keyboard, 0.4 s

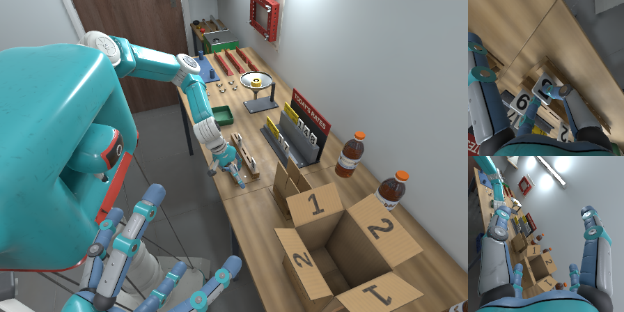R -72 258 122, 39 7 92, 92 -2 -39, 126, tips 0 -73 123, 72 0 123, 0 72 123, -72 0 123. L -8 723 613, 38 92 4, -86 37 -35, 0, tips 0 2 121, 99 0 106, 0 -11 125, -99 0 106. Base. Camera 779, -1 73 69, 100 1 0

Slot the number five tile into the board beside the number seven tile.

L> d12 r72 w10
